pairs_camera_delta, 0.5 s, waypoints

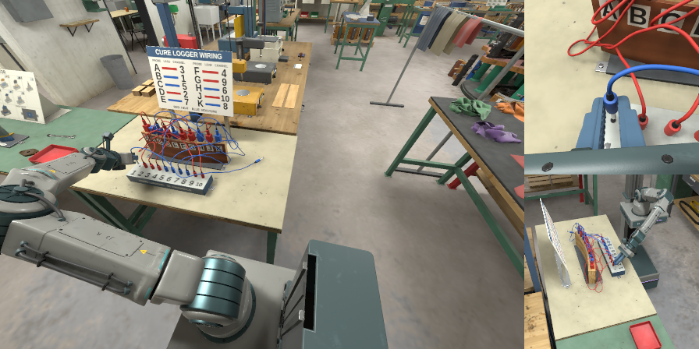R -578 -75 852, -4 -13 99, 100 -2 4, 12. Base. Head -77 47. Camera 680, 0 -68 -73

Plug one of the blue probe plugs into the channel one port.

position x=-2 y=+13 z=+16 grip=-12 | base forward=+0 left=+0 turn_left=+0.0
